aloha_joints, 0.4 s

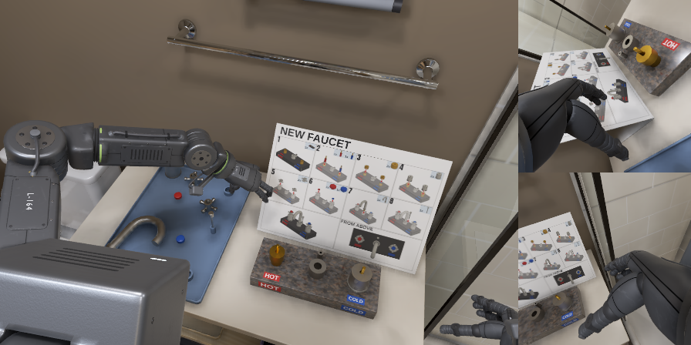R joints 10 76 -1 123 80 -55 76, 487 -276 261, 16 74 -65, 92 -35 -18, 81, tips 13 -10 103, 18 89 104, 3 90 105, -11 90 102, -24 88 86. L joints 104 56 -118 99 103 -32 -40, 574 218 159, 31 11 -94, -36 93 0, 76, tips 12 5 105, 20 -83 106, 5 -83 106, -8 -34 56, -18 -33 50. Torso joints 758. Base. Camera 69 -142 885, 58 38 -72, 56 -83 1
[1.819, 0.976, -2.056, 1.722, 1.792, -0.562, -0.702, 0.94, 0.012, 0.005, 0.105, 0.020, -0.083, 0.106, 0.005, -0.083, 0.106, -0.008, -0.034, 0.056, -0.018, -0.033, 0.050, 0.179, 1.333, -0.012, 2.143, 1.392, -0.951, 1.327, 1.00, 0.013, -0.010, 0.103, 0.018, 0.089, 0.104, 0.003, 0.090, 0.105, -0.011, 0.090, 0.102, -0.024, 0.088, 0.086, 0.758, 0.000, 0.000, 0.000]

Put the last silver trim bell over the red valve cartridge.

[1.762, 1.132, -2.006, 1.560, 1.895, -0.614, -0.895, 0.94, 0.012, 0.005, 0.105, 0.020, -0.083, 0.106, 0.005, -0.083, 0.106, -0.009, -0.034, 0.056, -0.018, -0.033, 0.049, 0.174, 1.332, -0.012, 2.143, 1.388, -0.948, 1.326, 1.00, 0.013, -0.010, 0.103, 0.018, 0.089, 0.104, 0.003, 0.090, 0.105, -0.011, 0.090, 0.102, -0.024, 0.088, 0.086, 0.760, 0.000, 0.000, 0.000]
